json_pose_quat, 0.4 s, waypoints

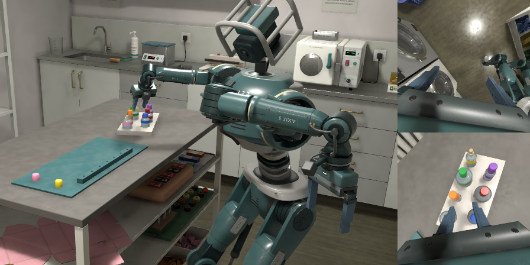R 235 -727 119, 7 -51 -86, -99 -13 -1, 40. L 164 571 203, 0 0 -100, 0 -100 0, 110. Base. Camera 817 1320 706, -38 -87 -32, -92 39 4
{"right": {"position": [0.235, -0.727, 0.119], "rotation": [0.175, 0.724, -0.636, 0.203], "gripper": 0.040}, "left": {"position": [0.164, 0.571, 0.203], "rotation": [0.000, -1.000, 0.000, 0.000], "gripper": 0.110}, "base": [0.000, 0.000, 0.000]}

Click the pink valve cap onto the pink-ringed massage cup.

{"right": {"position": [0.348, -0.627, 0.123], "rotation": [0.140, 0.809, -0.515, 0.246]}}
